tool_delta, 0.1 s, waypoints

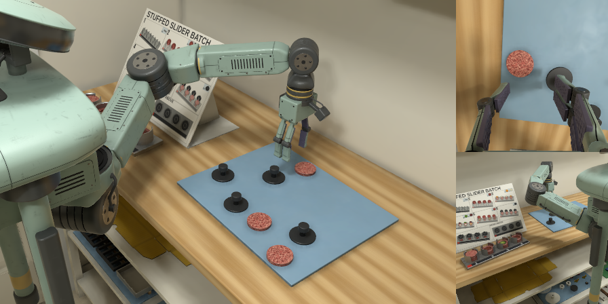R 181 680 1080, -1 100 0, -70 -1 -71, 72. Base. Camera 757, 1 54 84, 100 -2 0

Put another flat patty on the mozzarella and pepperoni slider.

R525478508500500500500 B500500500
